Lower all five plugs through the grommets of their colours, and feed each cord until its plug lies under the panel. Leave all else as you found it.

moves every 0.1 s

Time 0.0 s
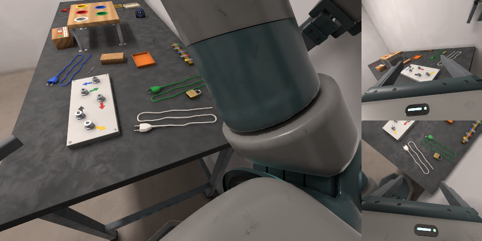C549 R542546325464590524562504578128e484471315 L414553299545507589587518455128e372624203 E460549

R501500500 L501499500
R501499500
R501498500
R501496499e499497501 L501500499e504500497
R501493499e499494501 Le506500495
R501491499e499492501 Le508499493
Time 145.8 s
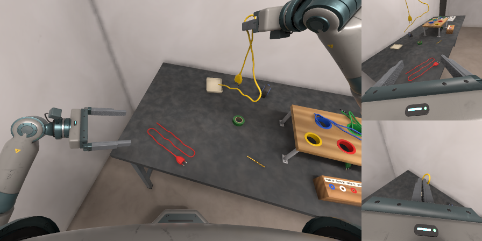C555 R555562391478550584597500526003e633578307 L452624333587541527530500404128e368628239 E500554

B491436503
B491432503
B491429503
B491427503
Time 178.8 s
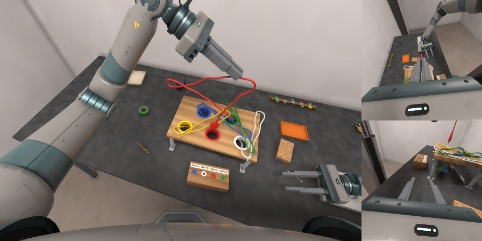C555 R602665293406531515516500599045e661579227 L540568336579556473467500406004e434594334 E500554

hold
hold
hold
hold
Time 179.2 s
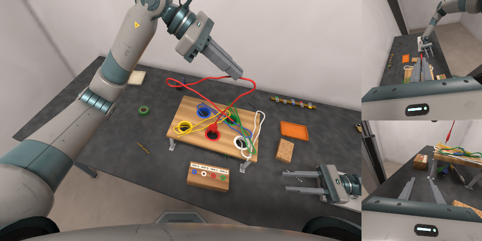C555 R602665293406531515516500599045e661579227 L540568336579556473467500406004e434594334 E500554

hold
hold
hold
hold
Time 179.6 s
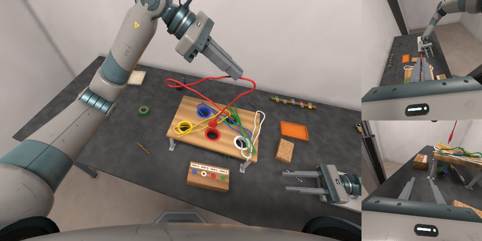C555 R602665293406531515516500599045e661579227 L540568336579556473467500406004e434594334 E500554

hold
hold
hold
hold
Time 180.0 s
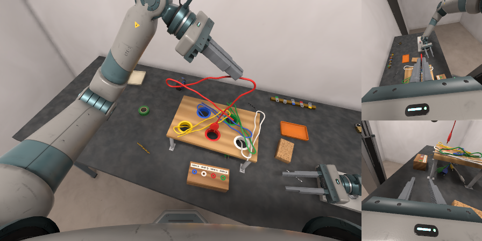C555 R602665293406531515516500599045e661579227 L540568336579556473467500406004e434594334 E500554

hold
hold
hold
hold
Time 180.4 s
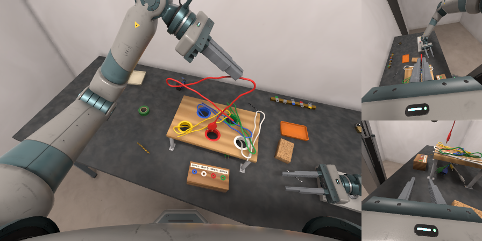C555 R602665293406531515516500599045e661579227 L540568336579556473467500406004e434594334 E500554

hold
hold
hold
hold
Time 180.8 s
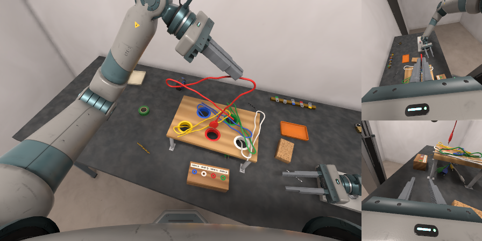C555 R602665293406531515516500599045e661579227 L540568336579556473467500406004e434594334 E500554

hold
hold
hold
hold
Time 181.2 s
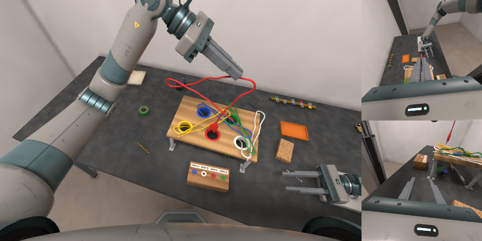C555 R602665293406531515516500599045e661579227 L540568336579556473467500406004e434594334 E500554

hold
hold
hold
hold
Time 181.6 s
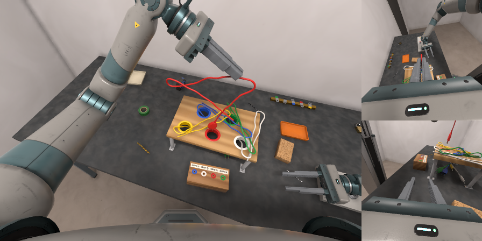C555 R602665293406531515516500599045e661579227 L540568336579556473467500406004e434594334 E500554

hold
hold
hold
hold
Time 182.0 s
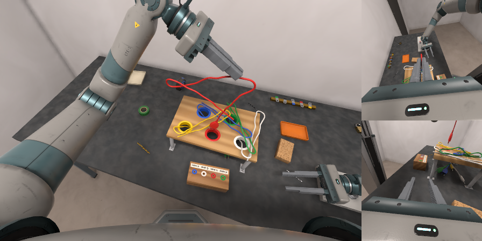C555 R602665293406531515516500599045e661579227 L540568336579556473467500406004e434594334 E500554

hold
hold
hold
hold
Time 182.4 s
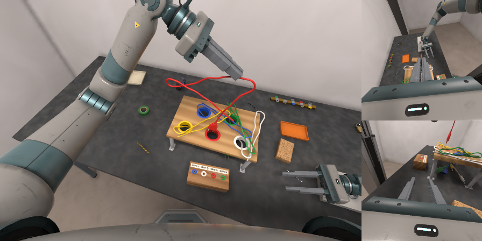C555 R602665293406531515516500599045e661579227 L540568336579556473467500406004e434594334 E500554

hold
hold
hold
hold
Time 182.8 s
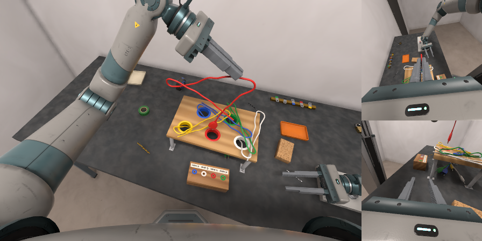C555 R602665293406531515516500599045e661579227 L540568336579556473467500406004e434594334 E500554

hold
hold
hold
hold
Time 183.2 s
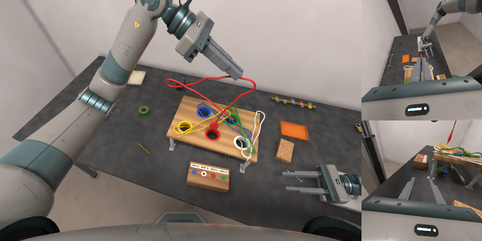C555 R602665293406531515516500599045e661579227 L540568336579556473467500406004e434594334 E500554

hold
hold
hold
hold
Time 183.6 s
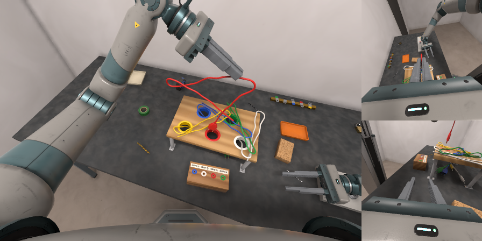C555 R602665293406531515516500599045e661579227 L540568336579556473467500406004e434594334 E500554

hold
hold
hold
hold
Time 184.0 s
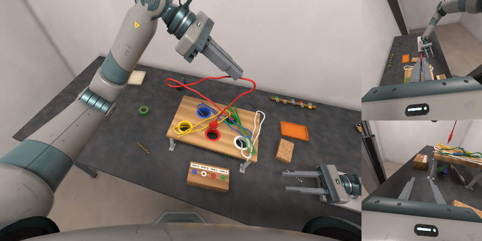C555 R602665293406531515516500599045e661579227 L540568336579556473467500406004e434594334 E500554

hold
hold
hold
hold
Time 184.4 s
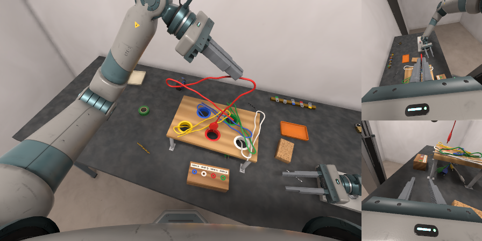C555 R602665293406531515516500599045e661579227 L540568336579556473467500406004e434594334 E500554

hold
hold
hold
hold
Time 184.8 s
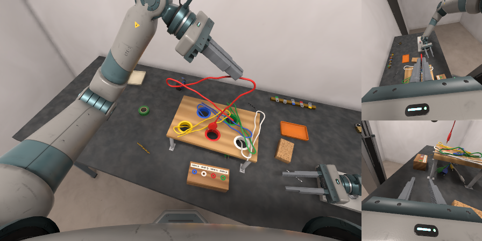C555 R602665293406531515516500599045e661579227 L540568336579556473467500406004e434594334 E500554

hold
hold
hold
hold
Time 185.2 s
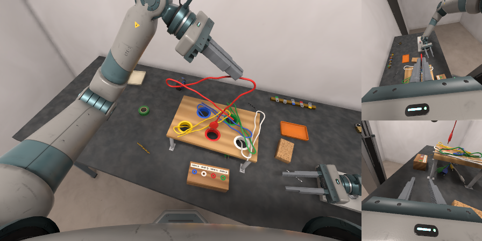C555 R602665293406531515516500599045e661579227 L540568336579556473467500406004e434594334 E500554

hold
hold
hold
hold
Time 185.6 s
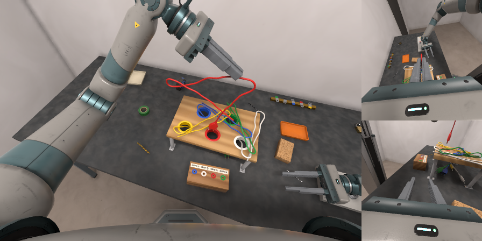C555 R602665293406531515516500599045e661579227 L540568336579556473467500406004e434594334 E500554

hold
hold
L499500499
L500501499
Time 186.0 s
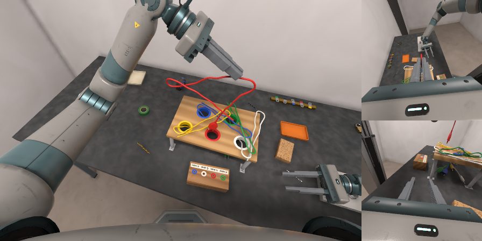C555 R602665293406531515516500599045e661579227 L540568336579556473467500406004e434594334 E500554

L500502498
L501503498
L501504497
L502505498
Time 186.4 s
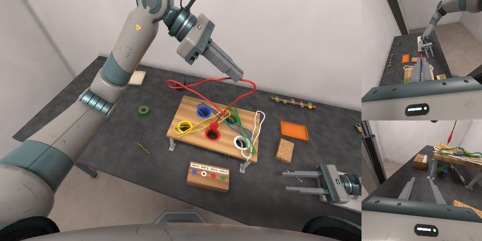C555 R602665293406531515516500599045e661579227 L540570336579556473467500406004e434595333 E500554

L502505498
L502505498
L502505498
L501506498
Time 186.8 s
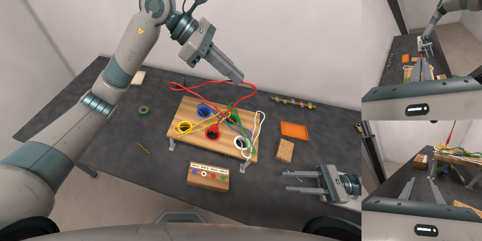C555 R602665293406531515516500599045e661579227 L541572336578556473467500406004e434596333 E500554

L501511498
L500517498
L498526499
L497532499
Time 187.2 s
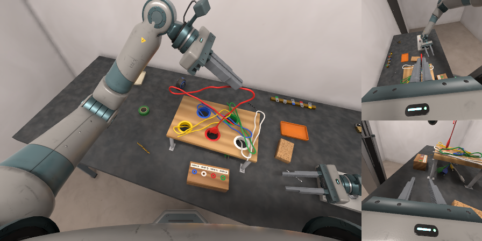C555 R602665293406531515516500599045e661579227 L542578336579556473467500406004e433600331 E500554

L497538499500500501500e496525485
L500539497501500502500
L508540494501500504500
L517541490502500506500
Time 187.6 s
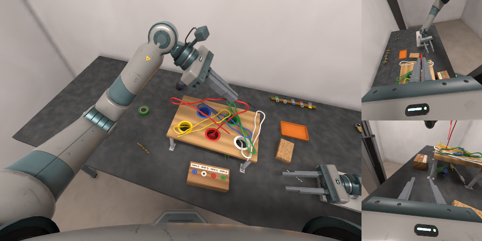C555 R602665293406531515516500599045e661579227 L543592335577558473467500406004e432607326 E500554

L526542485503500509500
L531543483504500511500
L531542482505499513500
L529541483506500515500e533498501
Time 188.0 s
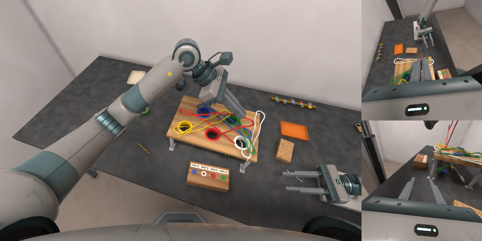C555 R602665293406531515516500599045e661579227 L553607330569568476467500406004e439610325 E500554

L522538486506500517500
L515536489507500519500
L509535491507499521500
L507534492508500522500
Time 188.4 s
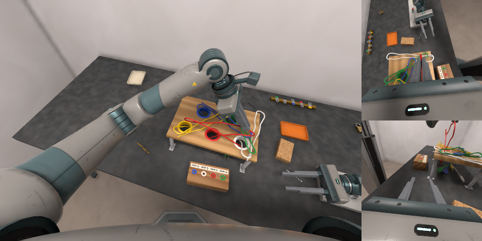C555 R602665293406531515516500599045e661579227 L559619326552583482467500406004e449606326 E500554

L505534492508500522500
L502532494508500521500
R499499499 L492527497506500518500e518482507
L481521502505500513500e500482510
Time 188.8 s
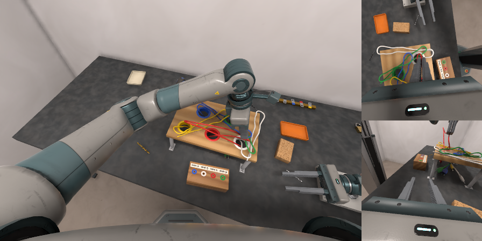C555 R602665293406531515516500599045e660579227 L559630325531594489467500406004e459600328 E500554

L468514508e479487511
L460509512e466497507
L459507512499500498500e458506502
L463507510497500494500
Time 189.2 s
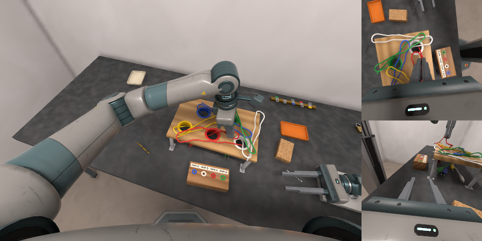C555 R602665293406531515516500599045e661579227 L547634329529595490467501406004e449598331 E500554

L472511507495500489500
L480513505494500484500
L486515503493500480500
L488515502493500478500
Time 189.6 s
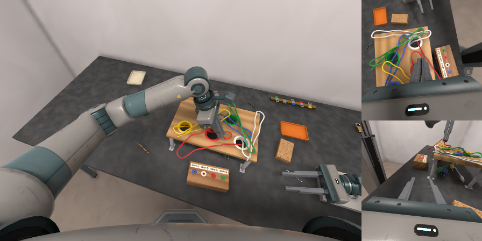C555 R602665293406531515516500599045e661579227 L541638331546587484467499406004e433607327 E500554

L490515502493500478500
L491514502494500480500
L493510501496499485500
L495506501497499490500
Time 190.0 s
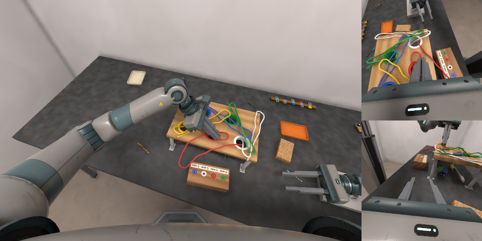C555 R602665293406531515516500599045e661579227 L538643332563574478467500406004e421617317 E500554

L497502500
hold
hold
hold
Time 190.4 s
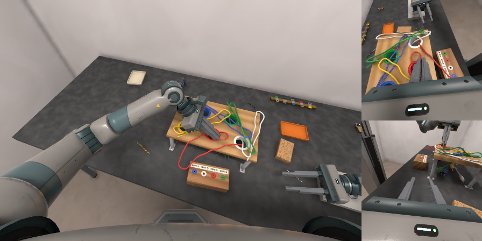C555 R602665293406531515516500599045e661579227 L538644332565572477468500405004e419619315 E500554

L499499499500500500509
hold
L499499499500500500510
L499499499501500500508
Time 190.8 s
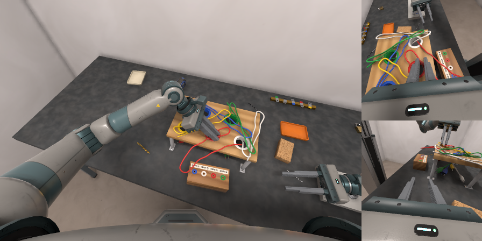C555 R602665293406531515516500599045e661579227 L538644332565572477468500405015e419619315 E500554

L499499499501500500508
L498495499
L497489499500500500503
L495478500
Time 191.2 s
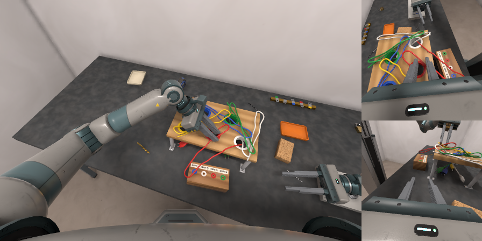C555 R602665293406531515516500599045e661579227 L538642332565572478468500405026e418619315 E500554

L492468501
L484462502500499499500
L475462503500498498505
L461471503499496496500
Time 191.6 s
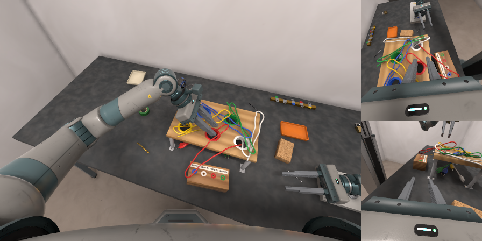C555 R602665293406531515516500599045e660579227 L532630333566572479469501405031e415614318 E500554

L449481504499494495503e453500481
L438492504499491494500e442506468
L432498505499490494504
L430501505499490493500
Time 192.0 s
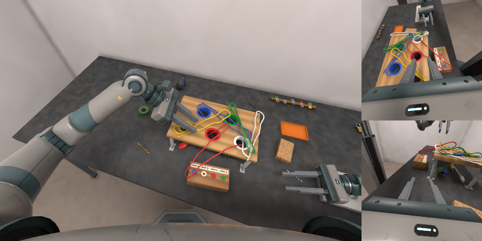C555 R602665293406531515516500599045e661579227 L512627335573567485479501402038e397615310 E500554

L429502505499490493503
L429502505499489493500
L429503505499489493503
L430505503499489493500
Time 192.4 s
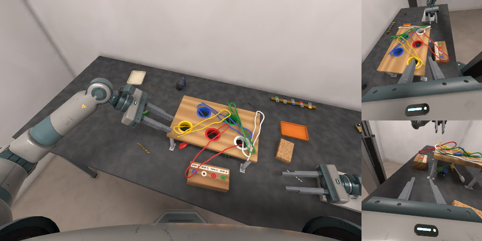C555 R602665293406531515516500599045e661579227 L489628338579561494492501400044e374613293 E500554

L432508501499489493500
L438515496500488493500
L445523491500488492500
L452533483501487492500
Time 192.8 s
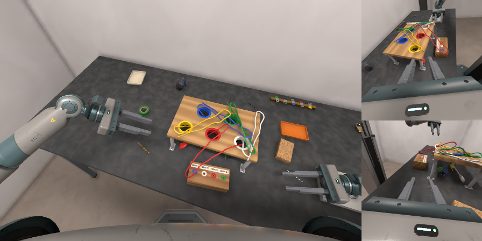C554 R603665293406531515516500599045e661579227 L468634337584553505506501400044e358609272 E500554

L458540478501486491500
L461544475502486492500
L463546474502486492500
L464545475502486492500
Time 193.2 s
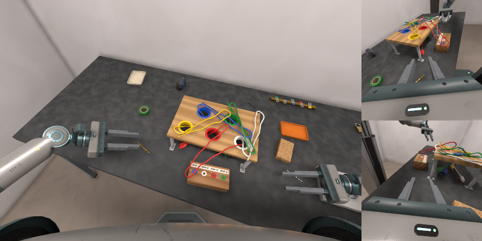C554 R603665293406531515516500599045e661579228 L455648330587545520522501402044e350607249 E500554

L467543476501486492500
L472535480501488494500
L479527484501491495500
L487516490
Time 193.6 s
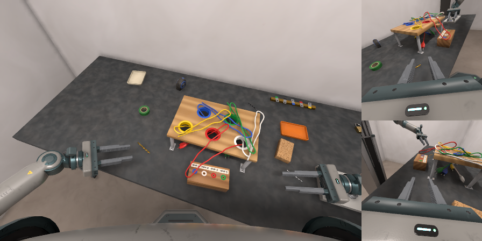C554 R603665293406531515516500599045e661579228 L446660324587538532534500406044e351609231 E500554

hold
L498502498
hold
hold
hold
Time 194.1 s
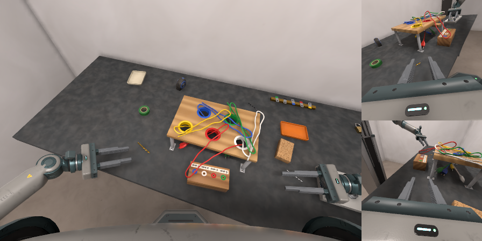C554 R603665293406531515516500599045e661580228 L445661323587537533535500406044e352610228 E500554

hold
hold
L500500500
hold
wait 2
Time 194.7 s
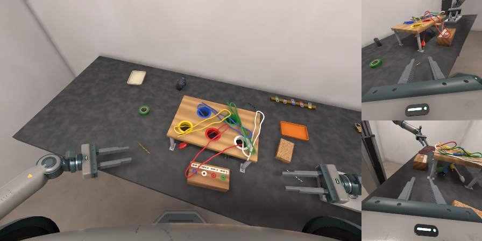C554 R603665293406531515516500599045e661579228 L445661323587537533535500406044e352610228 E500554

hold
hold
hold
hold
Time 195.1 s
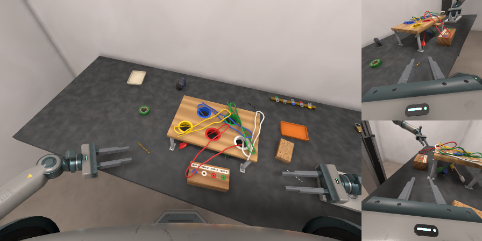C554 R603665293406531515516500599045e661579228 L445661323587537533535500406044e352610228 E500554

hold
hold
hold
hold
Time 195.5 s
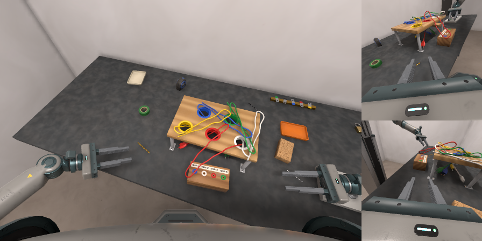C554 R603665293406531515516500599045e661579228 L445661323587537533535500406044e352610228 E500554

done
